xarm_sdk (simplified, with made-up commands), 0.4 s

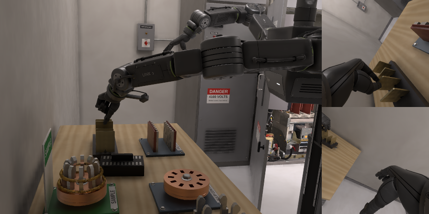R 466 -326 1130, 0 0 -100, 100 0 0, 81, tips 13 -10 103, 18 89 104, 3 90 105, -11 90 102, -24 88 86. L 683 104 948, 35 4 -94, -35 93 -9, 0, tips 12 -32 104, 14 -43 105, 6 -37 58, -8 -33 53, -17 -33 47. Base. Camera 451 1049 1220, 5 -97 -22, -100 -6 4
right.set_servo_cartesian([466.5, -325.8, 1129.8, -179.9, -0.1, 90.0])
right.set_gripper_position(850)
right.move_thumb(12.5, -10.3, 103.3)
right.move_index(17.8, 89.0, 104.3)
right.move_middle(3.3, 89.6, 105.3)
right.move_ring(-10.5, 89.9, 102.2)
right.move_little(-23.7, 87.8, 85.8)
left.set_servo_cartesian([682.6, 103.5, 947.6, -174.7, 19.7, -157.4])
left.set_gripper_position(0)
left.move_thumb(12.3, -32.5, 104.1)
left.move_index(13.9, -43.3, 105.4)
left.move_middle(5.6, -37.0, 57.7)
left.move_ring(-8.2, -33.5, 52.5)
left.move_little(-17.2, -32.7, 47.4)
base.move(0.0, 0.0, 0.0)

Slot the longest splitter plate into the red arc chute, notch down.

right.set_servo_cartesian([466.3, -325.6, 1129.9, -179.9, 0.0, 90.0])
left.set_servo_cartesian([676.9, 102.0, 989.7, -174.7, 19.7, -157.4])
left.set_gripper_position(6)
left.move_thumb(13.5, -42.4, 100.5)
left.move_index(15.4, -34.0, 101.7)
left.move_middle(5.6, -37.0, 55.0)
left.move_ring(-8.2, -33.4, 50.2)
left.move_little(-17.2, -32.8, 45.2)
